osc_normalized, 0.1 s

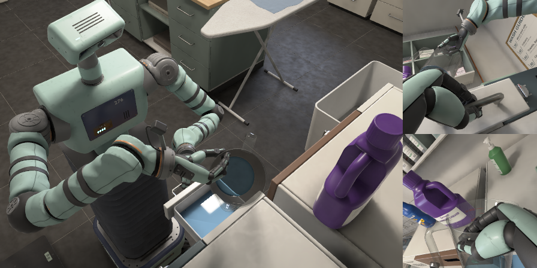R 561 40 1399, -4 98 -17, 94 -2 -34, 0, tips 14 34 104, 17 44 105, 3 43 104. L 432 28 1135, 71 -63 -32, -41 0 -91, 0, tips 13 -34 103, 17 -40 104, 5 -36 101. Camera 853 -275 1954, -50 43 -75, 66 75 0

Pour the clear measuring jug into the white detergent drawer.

[0.088, -0.015, 0.009, -0.087, -0.068, -0.027, 1.00, 0.000, 0.000, 0.000, 0.000, 0.000, 0.000, -0.004, 0.008, 0.009, 0.000, 0.000, 0.000, 0.000, 0.000, 0.000, 1.00, 0.000, 0.000, 0.000, 0.000, 0.000, 0.000, 0.000, 0.000, 0.000]
